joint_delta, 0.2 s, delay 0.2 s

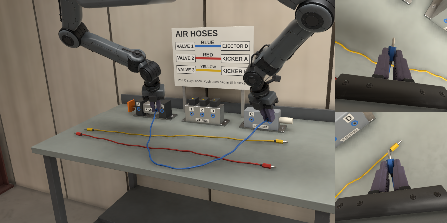R joints 20 57 -71 100 -15 -52 -72, 393 -330 975, 41 -16 -90, -35 -94 1, 14. L joints 29 38 -84 100 -22 -73 -53, 361 167 975, 41 19 -89, 41 -91 -1, 14. Torso joints 736. Base. Camera -869 -630 1420, 82 49 -30, 50 -87 -6

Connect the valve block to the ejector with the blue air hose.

R568455472394485631354486 L592414439378491624392486 B500500500
